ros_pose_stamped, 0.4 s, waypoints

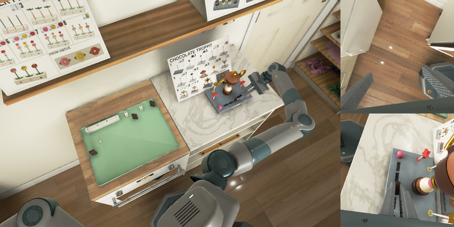R 124 -794 949, 40 35 -85, 83 -53 17, 11. L 560 554 1072, 0 0 -100, 0 -100 0, 128. Base. Camera 119 8 2063, 25 -38 -89, -85 -52 -2
right_pose: {position: {x: 0.1245, y: -0.7940, z: 0.9494}, orientation: {x: -0.831, y: -0.482, z: -0.272, w: 0.056}}
right_gripper: {position: 0.0109}
left_pose: {position: {x: 0.5596, y: 0.5535, z: 1.0715}, orientation: {x: -1.000, y: 0.000, z: 0.001, w: 0.001}}
left_gripper: {position: 0.1280}
base: {forward: 0.0000, left: 0.0000, turn_left: 0.000}

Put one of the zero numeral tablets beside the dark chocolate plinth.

right_pose: {position: {x: 0.1218, y: -0.7944, z: 0.9465}, orientation: {x: -0.829, y: -0.488, z: -0.268, w: 0.052}}
right_gripper: {position: 0.0075}
left_pose: {position: {x: 0.5594, y: 0.5541, z: 1.0714}, orientation: {x: -1.000, y: 0.000, z: 0.000, w: 0.000}}
base: {forward: 0.0001, left: 0.0000, turn_left: 0.000}
